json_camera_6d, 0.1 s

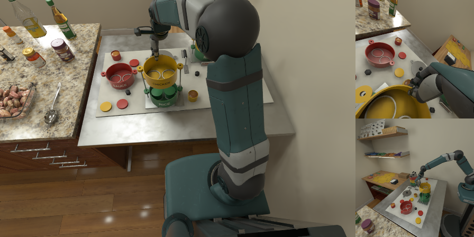R -98 -280 755, -3 70 71, -21 -70 68, 0, tips 15 41 123, 24 51 124, 7 53 124. Base. Head -4 62. Camera 764, 0 -47 -88
{"arm": {"position": [-0.098, -0.280, 0.755], "rotation": [-0.978, 0.128, -0.166, -0.208, -0.701, 0.682], "gripper": 0.000, "thumb": [0.015, 0.041, 0.123], "index": [0.024, 0.051, 0.124], "middle": [0.007, 0.053, 0.124]}, "base": [0.000, 0.000, 0.000], "head": [-0.074, 1.086]}

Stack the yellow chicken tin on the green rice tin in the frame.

{"arm": {"position": [-0.098, -0.275, 0.762], "rotation": [-0.978, 0.128, -0.167, -0.208, -0.701, 0.682], "gripper": 0.000, "thumb": [0.023, 0.078, 0.100], "index": [0.018, 0.030, 0.113], "middle": [0.004, 0.031, 0.109]}, "base": [0.000, 0.000, 0.000], "head": [-0.074, 1.085]}
